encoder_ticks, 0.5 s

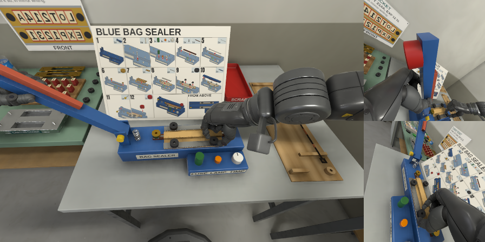R joints 136 55 -121 135 -96 42 -146, 395 -114 87, 0 1 -100, 65 76 0, 12, tips 15 27 125, 15 65 126, 6 43 74, -10 40 66, -22 39 60. L joints 97 97 -83 117 164 -36 11, 432 269 243, -3 -99 -17, -100 3 0, 16, tips 15 -24 124, 15 -66 126, 6 -45 62, -10 -43 55, -22 -41 51. Torso joints 172. Base. Head -4 40. Camera 166 -5 447, 64 -5 -77, -7 -100 1
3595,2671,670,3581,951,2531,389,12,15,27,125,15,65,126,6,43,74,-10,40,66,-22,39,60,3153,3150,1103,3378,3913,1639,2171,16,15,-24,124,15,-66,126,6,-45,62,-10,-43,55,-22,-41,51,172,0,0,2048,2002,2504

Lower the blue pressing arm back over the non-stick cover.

3488,2600,826,3651,750,2847,939,0,16,39,121,17,53,122,6,43,71,-10,40,63,-21,39,57,3154,3151,1106,3378,3912,1638,2174,1,17,-39,121,17,-51,122,6,-45,62,-10,-43,55,-21,-41,51,171,0,0,2048,2002,2503
